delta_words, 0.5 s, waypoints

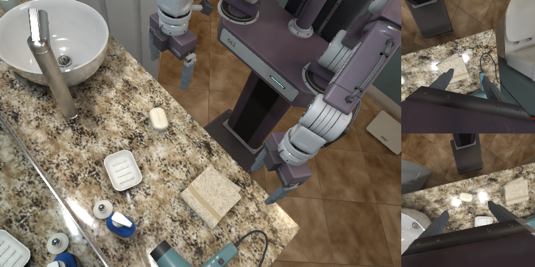R 7 569 503, 0 100 0, 68 0 -73, 110. L 259 633 225, -8 99 -13, 25 -11 -96, 80. Camera 847, 14 87 48, 99 -16 0

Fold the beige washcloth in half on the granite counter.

R near 1 tipaway 0 L left 24 down 49 away 40 tipnear 9 cw 30 close 15
